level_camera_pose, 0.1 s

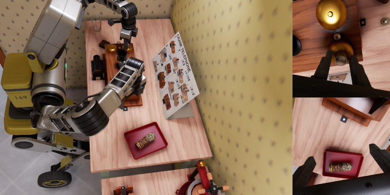R 29 922 613, 0 100 0, 69 0 72, 110. L -1 953 967, 0 100 0, 28 0 96, 35. Base. Camera 1844, 8 83 56, 99 -10 0
R507731403500600500569500572110 L500738492500600500528500596035 B500500500

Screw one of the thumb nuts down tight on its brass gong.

L500738492500600500479500598035
